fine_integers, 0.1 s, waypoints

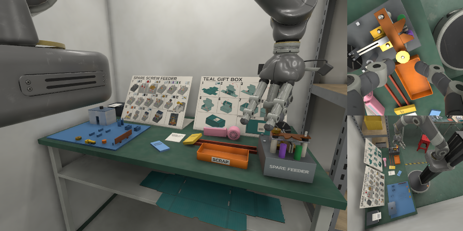R 480 -386 978, 0 0 -100, -91 42 0, 30, tips 0 -28 176, 30 123 159, 0 26 178, -30 124 158. Base. Camera -98 -325 1130, 87 40 -27, 42 -91 -1
47986,-38620,97770,16883,-26493,-29,3036,0,-2812,17562,3034,12266,15887,0,2554,17814,-3034,12377,15789,0,0,0

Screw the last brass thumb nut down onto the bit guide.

47823,-37288,98499,18052,-25703,-30,3157,0,-2799,17570,3034,12412,15766,0,2593,17825,-3034,12400,15798,4,-9,2
